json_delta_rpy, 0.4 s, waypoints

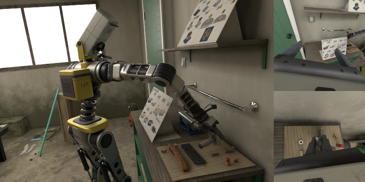R 311 -669 90, 26 -57 -78, -54 -75 37, 23. L 403 256 519, 51 -80 -30, -86 -49 -14, 110. Base. Camera -574 -920 552, 72 65 -21, 65 -75 -9

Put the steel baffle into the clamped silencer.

{"right": {"position": {"x": 43.1, "y": 94.0, "z": 113.6}, "rotation": {"roll": -1.0, "pitch": -7.1, "yaw": 18.6}, "grip": 0.01}, "left": {"position": {"x": -0.2, "y": 0.3, "z": 0.0}}, "base": {"forward": 0.0, "left": 0.0, "turn_left": 0.1}}
